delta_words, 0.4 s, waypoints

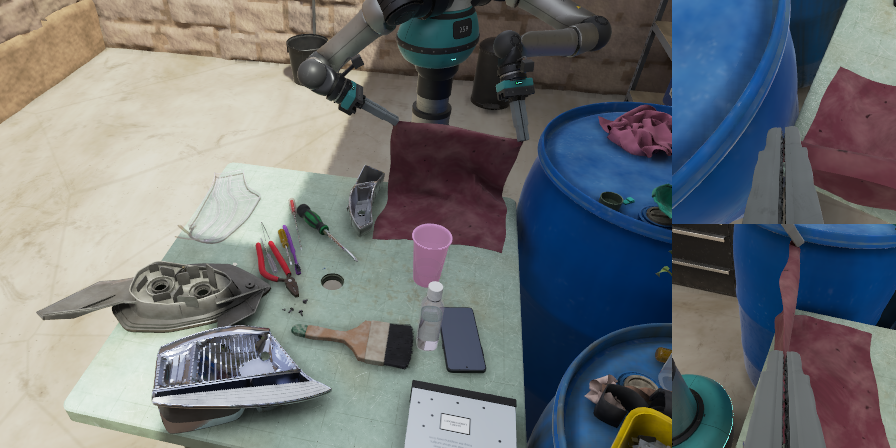R 141 662 1213, 87 50 -5, -5 -1 -100, 2. L 461 693 1183, 16 76 -63, -97 -1 -25, 2. Camera 886, 0 64 77, 100 0 0

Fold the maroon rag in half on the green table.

R right 2 down 18 away 6 tipaway 0 close 2 L right 2 down 34 away 10 tipaway 1 ccw 1 close 2
